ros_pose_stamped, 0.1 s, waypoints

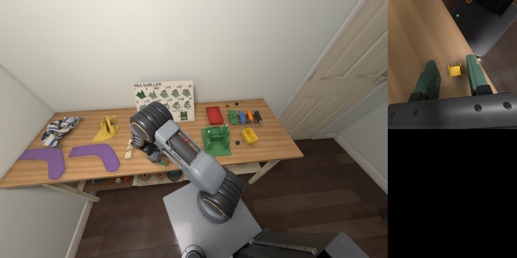R 387 120 44, -44 -46 -77, -72 69 0, 42. Base. Camera 7 131 756, 56 -29 -78, -46 -89 0
pose: {position: {x: 0.3867, y: 0.1196, z: 0.0443}, orientation: {x: 0.367, y: -0.865, z: 0.135, w: 0.313}}
gripper: {position: 0.0418}
base: {forward: 0.0000, left: 0.0000, turn_left: 0.000}

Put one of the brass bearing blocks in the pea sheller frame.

pose: {position: {x: 0.3872, y: 0.1206, z: 0.0262}, orientation: {x: 0.363, y: -0.868, z: 0.133, w: 0.312}}
